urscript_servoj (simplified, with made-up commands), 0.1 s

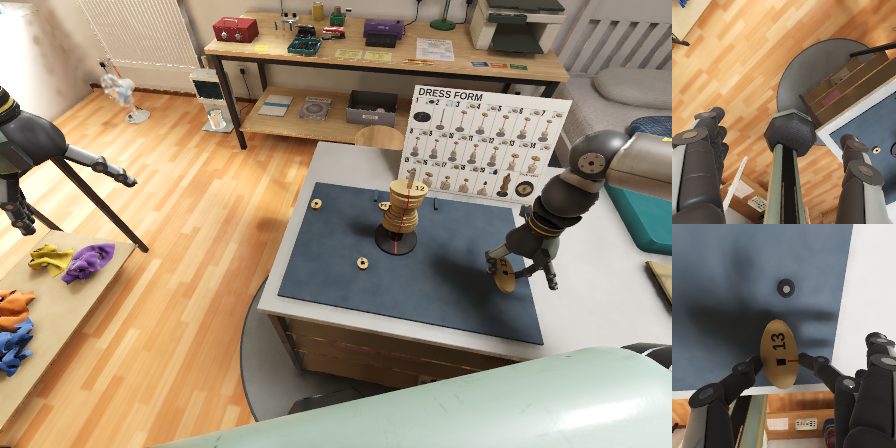R joints 111 83 -129 113 -77 0 -130, 335 -462 85, -9 3 -100, -36 -93 0, 38, tips 0 -33 145, 23 92 137, 0 22 147, -23 90 140. L joints 139 45 -134 100 -80 31 -112, 495 342 332, 1 1 -100, 40 -92 0, 126, tips 0 76 145, 23 -74 147, 0 -74 147, -23 -74 147. Torso joints 732. Base. Camera 96 -16 675, 60 -11 -79, -19 -98 0
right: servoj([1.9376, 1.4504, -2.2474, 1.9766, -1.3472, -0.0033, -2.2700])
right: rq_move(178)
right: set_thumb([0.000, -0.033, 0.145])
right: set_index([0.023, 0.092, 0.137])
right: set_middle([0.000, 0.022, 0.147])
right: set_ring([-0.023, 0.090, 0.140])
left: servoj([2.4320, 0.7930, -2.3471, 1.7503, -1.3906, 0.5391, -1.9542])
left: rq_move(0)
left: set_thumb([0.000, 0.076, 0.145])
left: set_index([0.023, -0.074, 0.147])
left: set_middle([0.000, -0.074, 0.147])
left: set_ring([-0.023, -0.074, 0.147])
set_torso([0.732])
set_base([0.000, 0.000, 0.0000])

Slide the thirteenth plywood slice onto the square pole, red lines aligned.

right: servoj([1.8312, 1.3827, -2.0227, 1.9926, -1.4254, 0.0482, -1.9482])
right: rq_move(209)
right: set_thumb([0.000, -0.027, 0.144])
right: set_index([0.023, 0.085, 0.141])
right: set_middle([0.000, 0.012, 0.144])
right: set_ring([-0.023, 0.088, 0.140])
left: servoj([2.4231, 0.7975, -2.3396, 1.7517, -1.3921, 0.5313, -1.9525])
set_torso([0.734])
set_base([0.000, 0.000, -0.0003])
